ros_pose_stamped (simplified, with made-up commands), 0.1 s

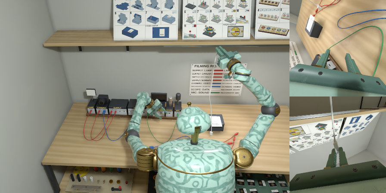R 504 -163 696, 89 38 26, -35 92 -16, 10. L 636 135 139, -3 -66 -75, -26 73 -64, 50. Base. Camera -755 187 1262, 82 4 -57, 2 -100 -4
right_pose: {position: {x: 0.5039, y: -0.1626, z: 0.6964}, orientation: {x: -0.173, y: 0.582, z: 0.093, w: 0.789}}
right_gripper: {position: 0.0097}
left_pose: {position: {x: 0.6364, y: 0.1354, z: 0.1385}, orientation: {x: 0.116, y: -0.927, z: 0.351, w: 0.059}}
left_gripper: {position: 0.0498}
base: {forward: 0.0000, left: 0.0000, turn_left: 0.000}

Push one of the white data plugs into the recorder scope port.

right_pose: {position: {x: 0.5297, y: -0.1570, z: 0.7055}, orientation: {x: -0.017, y: 0.583, z: 0.137, w: 0.801}}
right_gripper: {position: 0.0000}
left_pose: {position: {x: 0.6322, y: 0.1098, z: 0.1403}, orientation: {x: 0.203, y: -0.897, z: 0.365, w: 0.145}}
base: {forward: 0.0000, left: -0.0001, turn_left: 0.000}
